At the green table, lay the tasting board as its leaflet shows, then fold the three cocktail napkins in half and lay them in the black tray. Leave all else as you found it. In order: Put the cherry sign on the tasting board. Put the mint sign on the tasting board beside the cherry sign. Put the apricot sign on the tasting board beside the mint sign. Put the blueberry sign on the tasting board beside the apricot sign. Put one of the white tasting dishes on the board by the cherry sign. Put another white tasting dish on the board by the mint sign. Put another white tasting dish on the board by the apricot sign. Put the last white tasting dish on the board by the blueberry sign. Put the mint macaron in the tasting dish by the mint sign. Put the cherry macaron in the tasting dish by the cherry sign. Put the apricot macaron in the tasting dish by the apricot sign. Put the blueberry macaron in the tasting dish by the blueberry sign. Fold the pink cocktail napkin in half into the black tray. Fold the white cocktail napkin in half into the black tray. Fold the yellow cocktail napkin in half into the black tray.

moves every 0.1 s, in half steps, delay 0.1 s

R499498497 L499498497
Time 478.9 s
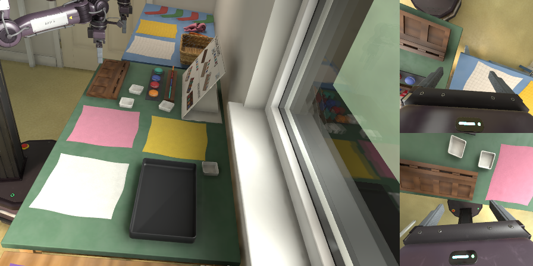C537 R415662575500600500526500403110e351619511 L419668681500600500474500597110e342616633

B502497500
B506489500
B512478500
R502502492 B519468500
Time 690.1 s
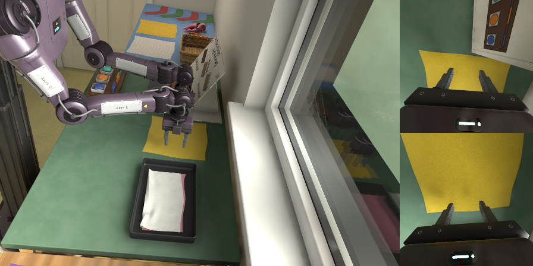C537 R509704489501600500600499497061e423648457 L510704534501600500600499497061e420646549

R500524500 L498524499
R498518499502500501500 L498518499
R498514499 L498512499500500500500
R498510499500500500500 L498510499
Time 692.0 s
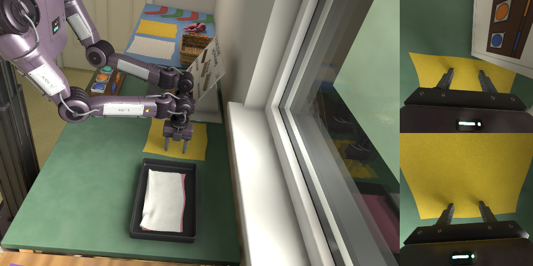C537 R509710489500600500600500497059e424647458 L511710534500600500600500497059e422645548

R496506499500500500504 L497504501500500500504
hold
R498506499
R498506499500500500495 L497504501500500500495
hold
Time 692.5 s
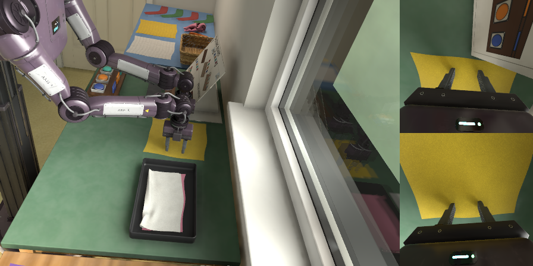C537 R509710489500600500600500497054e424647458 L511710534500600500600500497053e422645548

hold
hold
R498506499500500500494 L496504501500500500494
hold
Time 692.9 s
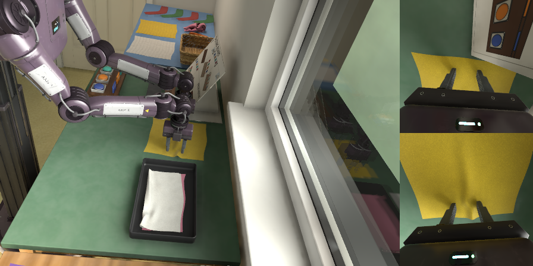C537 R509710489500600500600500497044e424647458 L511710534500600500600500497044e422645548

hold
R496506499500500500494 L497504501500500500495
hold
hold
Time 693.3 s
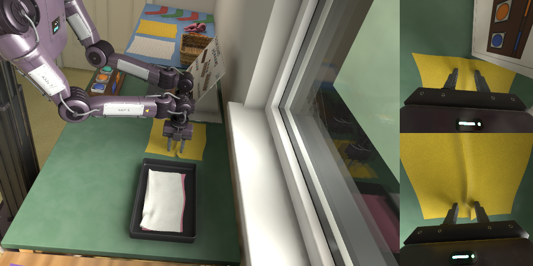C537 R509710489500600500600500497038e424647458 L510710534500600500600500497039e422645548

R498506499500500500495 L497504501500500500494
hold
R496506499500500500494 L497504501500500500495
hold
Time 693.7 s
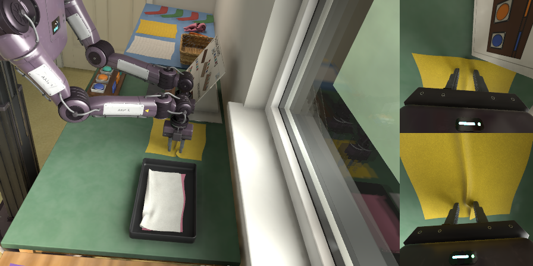C537 R509710489500600500600500497029e424647458 L510710534500600500600500497029e422645548

hold
R498506499500500500494 L497504501500500500494
hold
R498506499500500500495 L497504501500500500495
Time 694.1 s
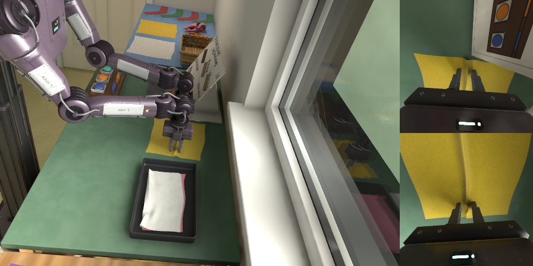C537 R509710489500600500600500497024e424647458 L510710534500600500600500497023e422645548

hold
R496506499500500500493 L497504501500500500494
hold
hold
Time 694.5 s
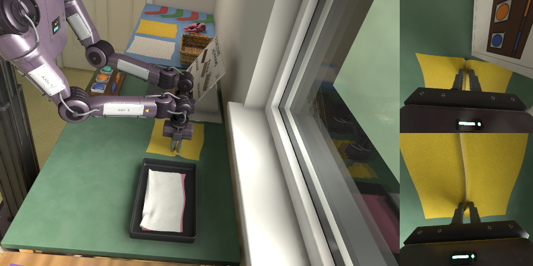C537 R509710489500600500600500497013e424647458 L511710534500600500600500497013e422645548

R496506499500500500496 L497504501500500500496
hold
R496506499500502500496 L497504501500500500496
hold
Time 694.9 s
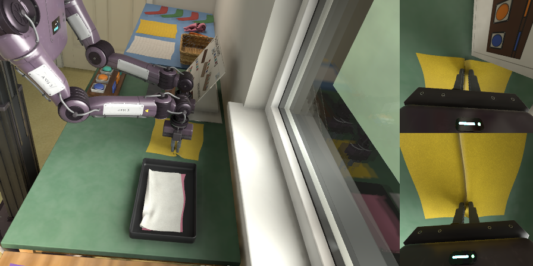C537 R509709489501600500600499497006e424647458 L511710534500600500600500497003e422645548

R496508494499500502497 L496504501502500501497
hold
hold
hold
R493508496500500500497
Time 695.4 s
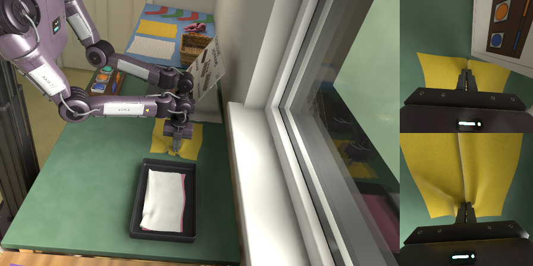C537 R510709490501600500600499497002e424647458 L511710534500600500600500497002e422645548

hold
hold
hold
R494500494 L496496501
R494492494 L496488501500500500500
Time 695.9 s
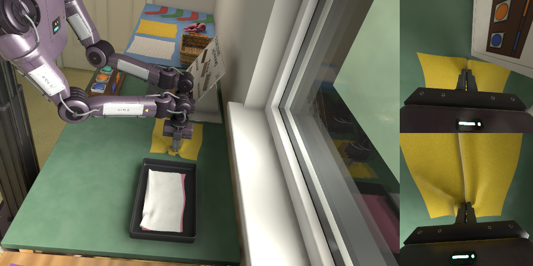C537 R509709490501600500600499497002e424647458 L511710534500600500600500497002e422645548

R495482496500502500500 L498476499499500497500
R497470497 L498468499
R497462497499500497500 L496462501501500496500
R497458497499500496500 L496458501501500496500
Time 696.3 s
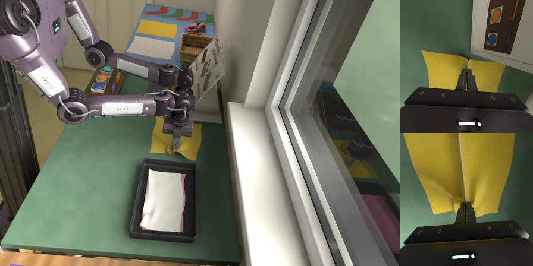C537 R509704489502600500600498497002e423648457 L510703534502600500600498497002e420646549

R497454497499500496500 L498454499499500496500
R499450497499500496500 L500450500499500496500
R499450497499500496500 L498450499501500496500
R499452496499500496500 L500450500501500496500
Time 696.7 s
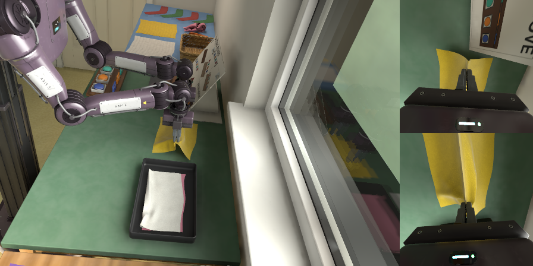C537 R509693489506600500600494497002e422649455 L510693533505600500600495497002e419647551

R501452496499500496500 L503450499499500496500
R504452495500500494500 L503452497500500494500
R506454496500498487500 L503456497500498487500
R508460494499496483500 L503460497500496481500
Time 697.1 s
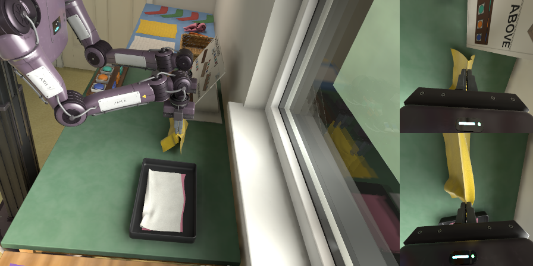C537 R510683488512599501599488497002e422649454 L511683533511599499599489498002e419647552

R508464494498496480500 L503462497500496481500
R510464495498498480500 L505464497500498481500
R513464494498498480500 L508466496501498479500
R513466494500496481500 L508468496501496479500
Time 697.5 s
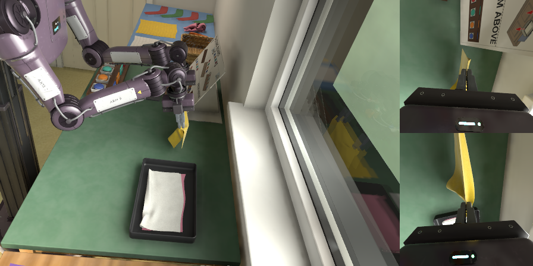C537 R513675487526597500597474500002e421650449 L513675532526596500596474500002e415649555

R513470494500496481500 L506470496502496482500
R513472494500498481500 L506470496501496484500
R510474495501498484500 L505474497501498485500
R506478496500498487500 L505478497500498487500
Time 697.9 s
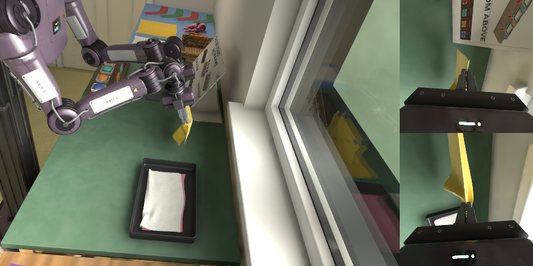C537 R515669486537593501593463502002e420650446 L514669531537593501593463502002e414650558

R505484497499498489500 L503484499499498489500
R503488497 L501488498501498492500
R501492498499500496500 L500494500
hold
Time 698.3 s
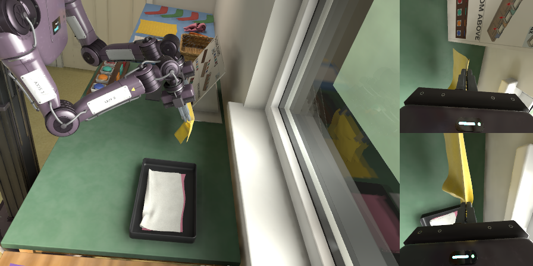C537 R517666485543590502590457503002e419651444 L515666530543590501590457503002e413650560

hold
R498498499500500500500
hold
hold
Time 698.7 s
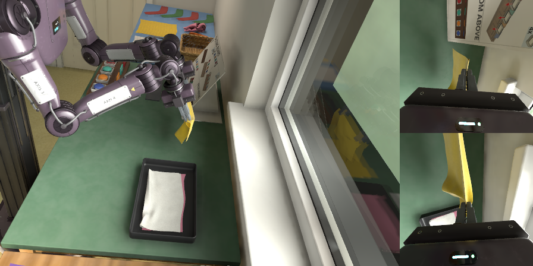C537 R517666485544590502590456503002e419651443 L515666530543590501590457503002e413650560

hold
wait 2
B500499499
B502491490
B506477474
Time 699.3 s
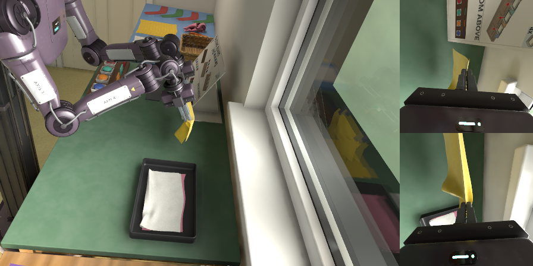C537 R517666485543590502590456503002e419651443 L515666530543590501590457503002e413650560

B509463458
B511452447
B511447441
B511446440
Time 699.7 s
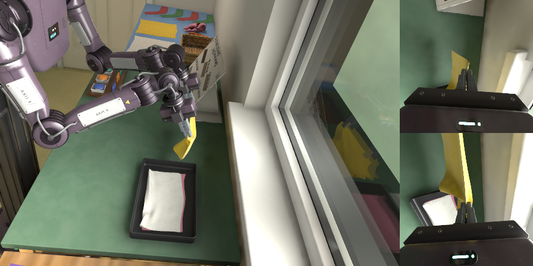C537 R518666455543590496590457493002e416651424 L522667499543590496590457493002e424650540

R493496505 B510452445
B508461456
B506474470
B503489486
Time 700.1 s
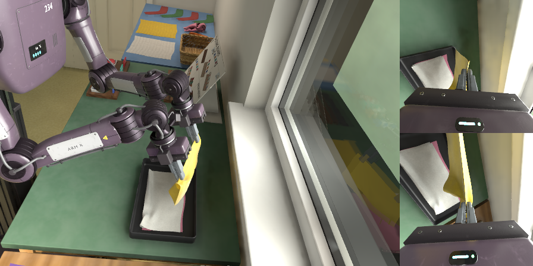C537 R513667405542590490587456477002e407651393 L524666448542590490587457477002e436650506

hold
hold
hold
hold
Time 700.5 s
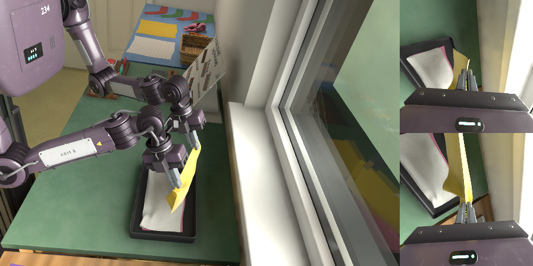C537 R512666404542590488587456476002e407650392 L525666447542590488587457476002e436650505

hold
hold
hold
hold
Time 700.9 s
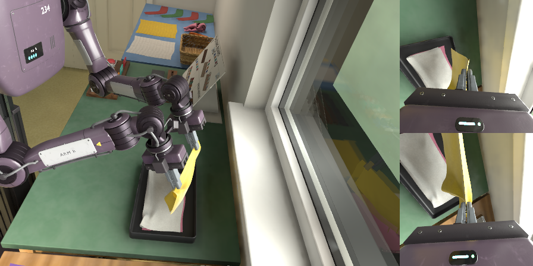C537 R512667403542590489587456476002e407651392 L525666446542590488587457476002e436650505

hold
L498498500
hold
hold
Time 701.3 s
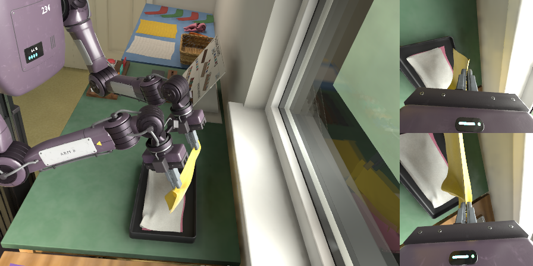C537 R512666403542590489587456476002e407651392 L525666446542590488587457476002e436650505

hold
hold
hold
hold
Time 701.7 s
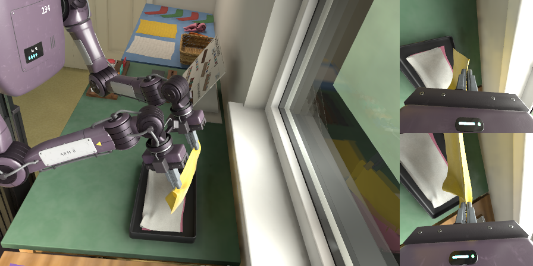C537 R512666403542590488587456476002e407651392 L525666446542590488587457476002e436650505

hold
hold
hold
hold
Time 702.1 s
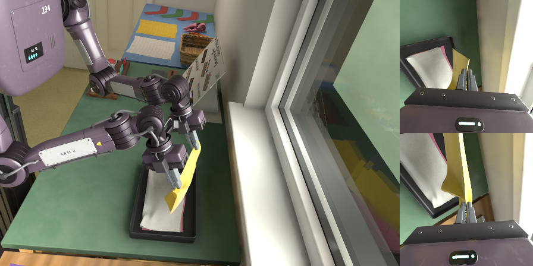C537 R512666403542590488587456476002e407651392 L525666446542590488587457476002e436650505

hold
hold
hold
hold
